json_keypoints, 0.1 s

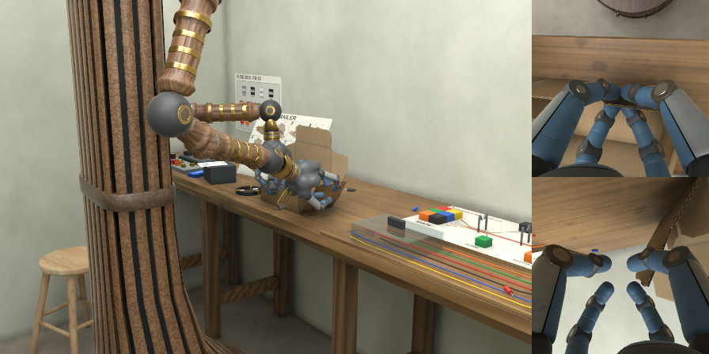R 486 -186 102, 86 13 -49, 33 58 74, 37, tips 0 -30 175, 28 -2 175, 0 27 174, -27 0 174. L 445 69 56, -5 -18 -98, -75 65 -8, 3, tips 0 14 178, 14 2 176, 1 -9 178, -9 1 178. Base. Camera -645 -1663 594, 51 83 -23, 85 -52 -1
{"right": {"points": [382.5, -202.3, 160.6, 476.3, -202.7, 80.6, 495.1, -169.7, 122.6], "thumb": [0.0, -29.5, 175.4], "index": [27.6, -2.2, 174.7], "middle": [-0.1, 26.7, 174.3], "ring": [-26.8, 0.3, 174.2]}, "left": {"points": [451.4, 90.3, 173.5, 436.2, 76.4, 54.7, 453.8, 61.1, 56.5], "thumb": [0.0, 14.4, 177.6], "index": [13.7, 1.8, 176.3], "middle": [0.7, -8.6, 177.6], "ring": [-9.0, 1.1, 177.8]}, "base": [0.0, 0.0, 0.000]}

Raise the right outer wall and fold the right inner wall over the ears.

{"right": {"points": [388.9, -201.3, 172.6, 483.0, -184.9, 97.7, 495.2, -165.4, 126.3], "thumb": [0.0, -21.6, 172.0], "index": [15.7, -0.1, 169.6], "middle": [0.0, 14.8, 169.1], "ring": [-15.3, 0.3, 169.0]}, "left": {"points": [451.1, 90.9, 168.4, 436.3, 76.1, 49.8, 451.3, 62.9, 51.3], "thumb": [-4.0, -3.7, 166.4], "index": [0.7, -11.4, 168.2], "middle": [-1.1, 25.5, 149.6], "ring": [27.0, 11.7, 147.7]}, "base": [0.0, -0.1, 0.000]}
